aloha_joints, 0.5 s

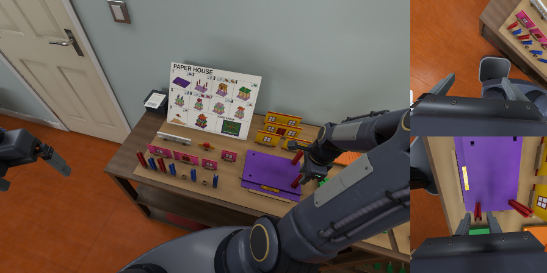R joints 20 4 -30 123 -18 40 -94, 239 -447 120, 0 0 -100, 83 -55 0, 36. L joints -17 -8 -8 100 -21 91 9, 324 277 362, 0 0 -100, 0 -100 0, 110. Torso joints 478. Base. Camera 44 -22 726, 60 -18 -78, -29 -96 0
[-0.293, -0.138, -0.133, 1.744, -0.364, 1.593, 0.165, 1.00, 0.342, 0.067, -0.530, 2.142, -0.306, 0.695, -1.642, 0.33, 0.478, 0.000, 0.000, 0.000]

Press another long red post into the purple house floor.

[-0.293, -0.138, -0.133, 1.745, -0.364, 1.593, 0.165, 1.00, 0.193, -0.113, -0.343, 2.142, -0.418, 0.965, -1.309, 0.33, 0.478, 0.000, 0.000, 0.000]
